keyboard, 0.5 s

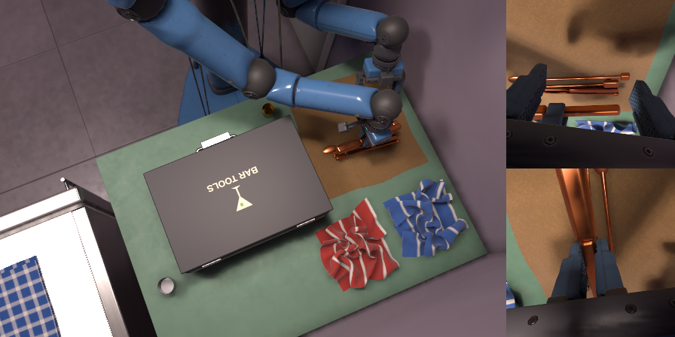R 319 1270 379, 3 100 -7, -38 7 92, 15. L 347 1245 501, 4 94 -35, 100 0 10, 94. Base. Camera 1339, 0 97 22, 100 0 0

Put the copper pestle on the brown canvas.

R> f27 w2 x15
